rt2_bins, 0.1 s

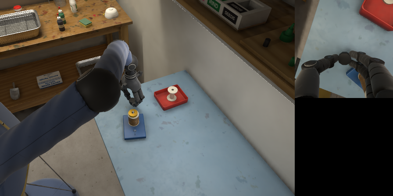R 704 255 60, 1 1 -100, 61 -79 -1, 29, tips 0 -26 176, 15 25 178, -15 25 178. Base. Camera 612 -594 1017, 14 66 -74, 98 -20 1

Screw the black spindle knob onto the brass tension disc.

0 127 125 145 128 128 128 232 128 129 128 128 127 128 128 127 128 128 128 128
